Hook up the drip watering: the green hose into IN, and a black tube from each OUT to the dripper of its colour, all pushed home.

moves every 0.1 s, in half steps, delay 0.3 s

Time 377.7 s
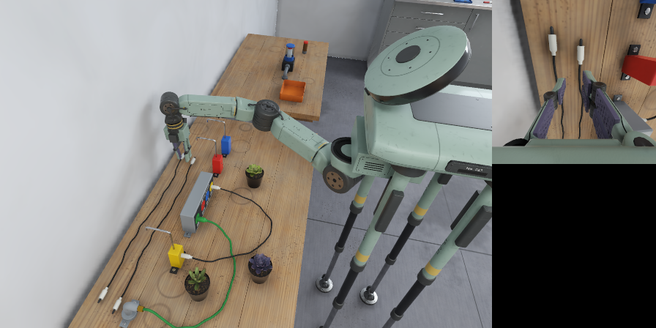C542 R440724506511599498597489478029e523676512

R500502500
R506508508
R516516517
R522524523
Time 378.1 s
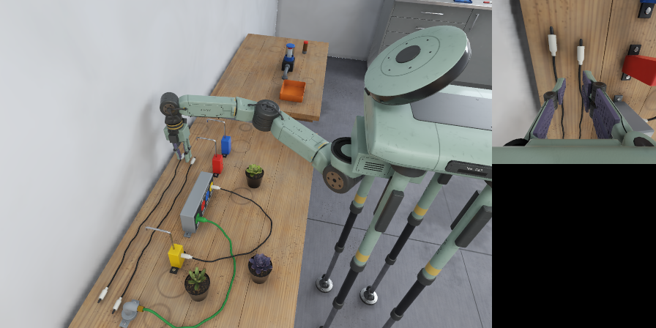C542 R440724507511599497597489478029e523676512

R522530525
R520536523
R516538515
R512534508
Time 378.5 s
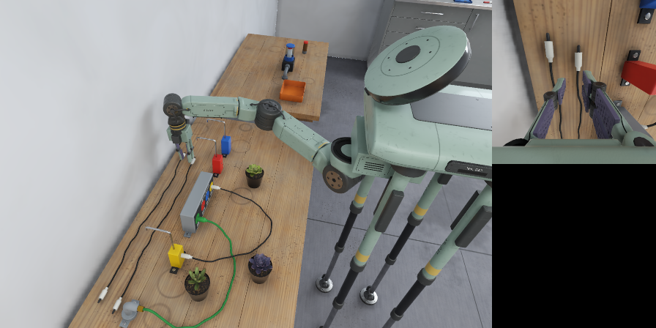C542 R444729511511599497597489478029e527678517

R505524504
R502512501
hold
hold
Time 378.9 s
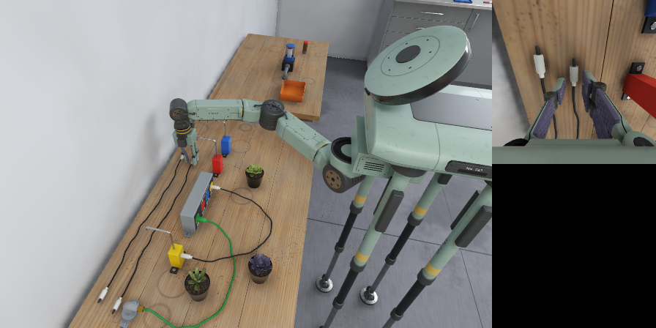C542 R446736513511599497597489478029e530681520

R500500500
R500500500500498500472
hold
hold
hold
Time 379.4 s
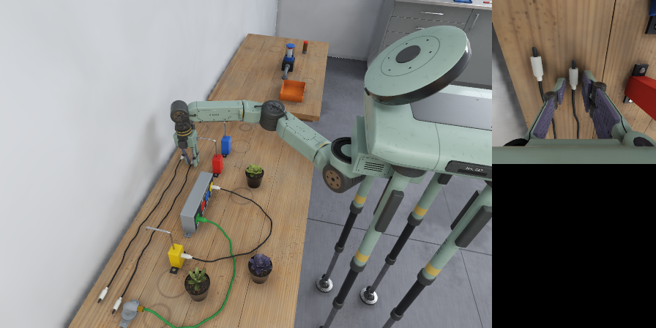C542 R446737513511599497597489478029e530681520

hold
hold
hold
hold
hold
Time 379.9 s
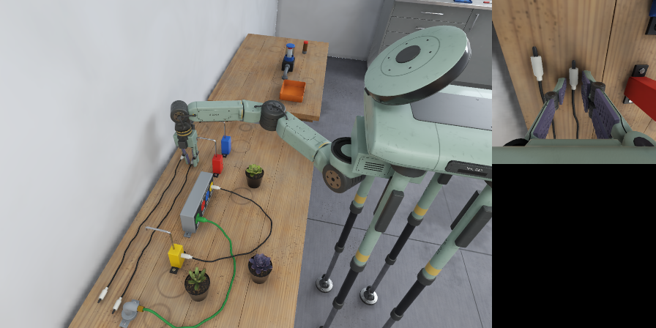C542 R446737513511599497597489478020e530681520

hold
hold
hold
R499496502
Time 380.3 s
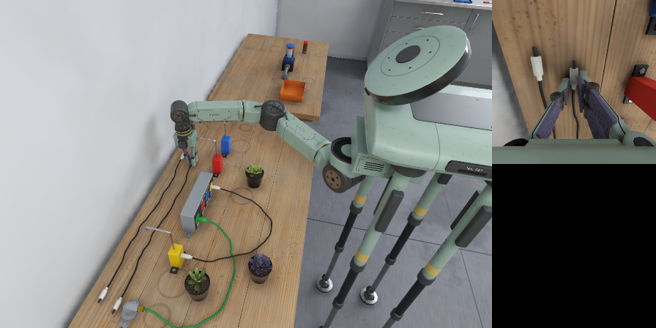C542 R446737513511599497597489478013e530681520

R493476504
R481452507499496502500
R459434519502486507500
R445426530504478514500
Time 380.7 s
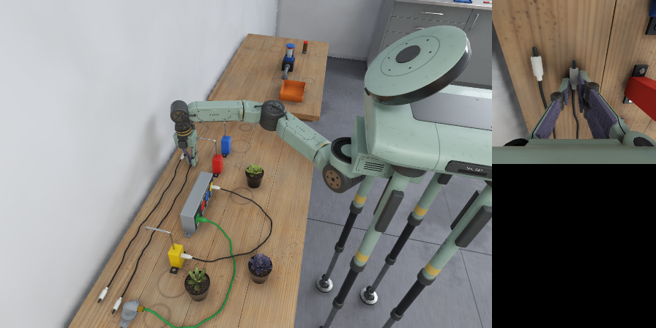C542 R446735513511599497597489479013e529680519

R454420530507474519500
R474416526510474524500
R494412519513474527500
R508414515513474527500
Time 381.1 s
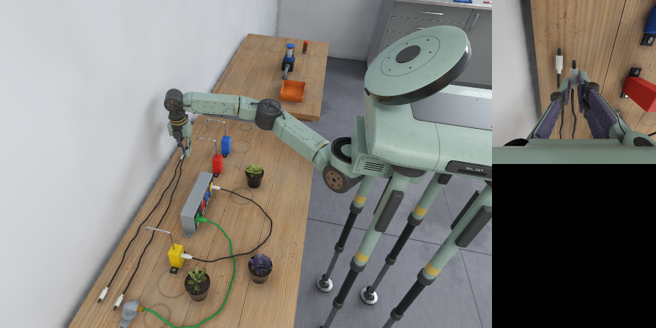C542 R437720518503600500600497492013e524673512

R520418510514472525500
R533424510515472521500
R551432511516472517500
R567444513517472513500
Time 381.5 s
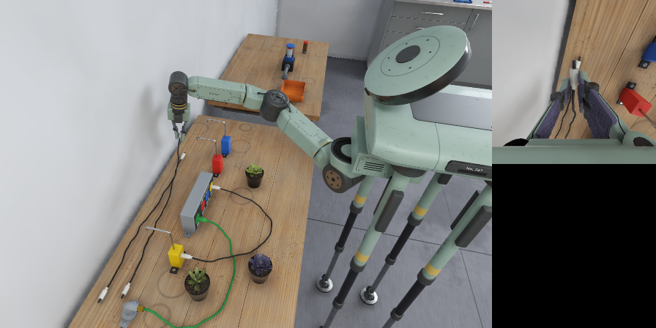C542 R438702522483598509598516512013e535664519

R579460515517470507500
R591470516516468501500
R595482516512470495500
R601492517512468489500
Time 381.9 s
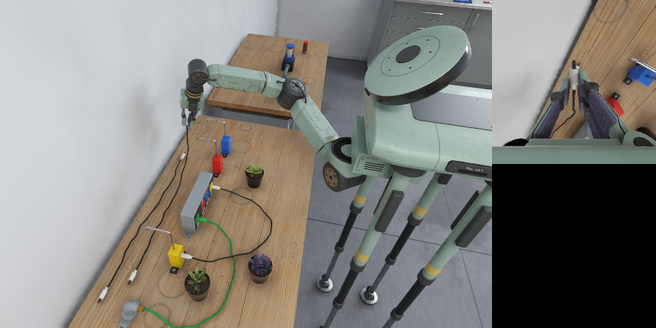C542 R451689524470594517591523536013e555658529

R599500517512468487500
R599504517512468487500
R602508515510468486500
R602512515510468488500
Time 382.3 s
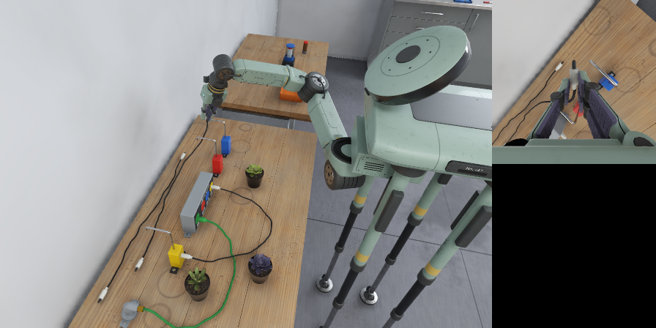C542 R469687527470593519582516555013e574657534

R601518517507468492500
R599528517506468493500
R582550512503468497500
R560574507502466501500
